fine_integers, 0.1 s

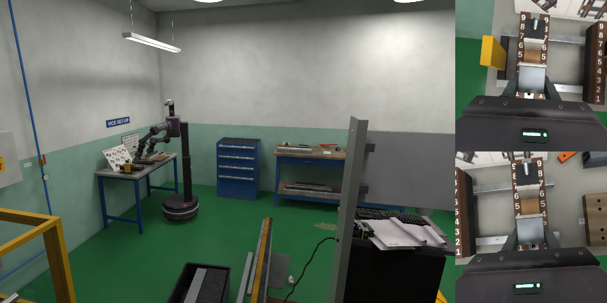R 406 29 145, 44 -16 -88, -35 -94 0, 48. L 495 273 164, 44 -16 -88, -34 -94 0, 48. Base. Camera -346 3408 1052, -10 -96 -25, -100 10 0
40590,2942,14472,29226,-5225,7230,4783,49542,27344,16356,29209,-5127,7268,4783,0,0,0

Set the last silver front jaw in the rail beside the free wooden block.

40537,2760,13634,29223,-5211,7243,3780,49443,27215,14042,29232,-5149,7299,3778,-16,-21,-2
